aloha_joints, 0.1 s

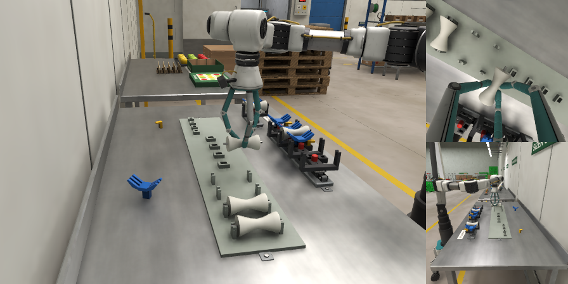R joints 97 54 -84 85 -91 98 -36, 585 -290 104, 0 -2 -100, -39 -92 1, 18, tips 0 -20 199, 8 9 198, -10 9 198. Torso joints 291. Base. Camera 1128 384 438, -52 -77 -37, -84 55 2
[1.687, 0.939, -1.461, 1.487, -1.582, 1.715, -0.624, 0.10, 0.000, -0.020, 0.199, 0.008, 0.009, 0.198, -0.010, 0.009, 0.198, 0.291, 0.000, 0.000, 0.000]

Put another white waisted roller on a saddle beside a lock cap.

[1.727, 1.080, -1.437, 1.675, -1.545, 1.807, -0.574, 0.02, 0.000, -0.009, 0.197, 0.004, 0.003, 0.195, -0.006, 0.004, 0.196, 0.291, 0.000, 0.000, 0.000]
